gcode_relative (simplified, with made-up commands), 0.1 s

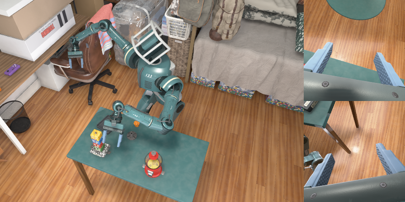R 419 -517 221, 37 59 -72, 84 -54 -1, 78. L 590 342 355, 55 41 -73, 60 -80 1, 78. Base. Camera 852 1058 1553, -40 -52 -76, -80 60 0

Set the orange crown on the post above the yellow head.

T2 G91 G1 X-11.4 Y-6.9 Z-19.2 A-1.2 B1.5 C3.4 S77.5
